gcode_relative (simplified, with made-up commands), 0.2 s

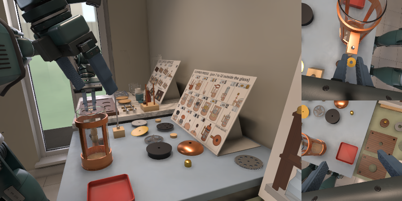R 361 -284 312, 38 21 -90, 51 -86 1, 107. L 337 92 171, 0 -51 -86, -100 0 1, 19. Base. Camera 367 -678 367, 26 93 -24, 96 -29 -6

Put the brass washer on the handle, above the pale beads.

T2 G91 G1 X1.4 Y-13.2 Z10.4 A0.0 B0.0 C0.0 S13.2
